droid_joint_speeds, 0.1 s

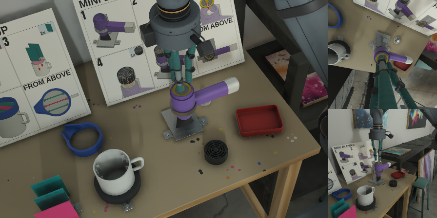R joints 10 -37 30 94 -18 67 -51, 558 149 194, -1 0 -100, 86 -51 0, 23. Torso joints 799. Camera -66 371 938, 60 -16 -79, -38 -92 -9

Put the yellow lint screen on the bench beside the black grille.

[0.02, -0.02, 0.14, 0.07, 0.08, -0.25, 0.08, 0.82, 0.000]
